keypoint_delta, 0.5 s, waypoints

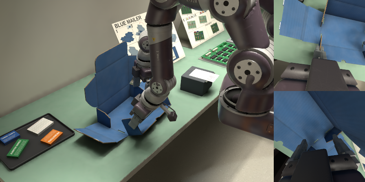R 22 627 1026, -8 99 7, -43 -9 90, 89. L -8 633 811, -39 89 25, 55 0 84, 2. Base. Camera 701, 0 52 85, 100 0 0

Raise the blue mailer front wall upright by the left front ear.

R500504502504499491499503499 L443484537568526449573526456 B500500500
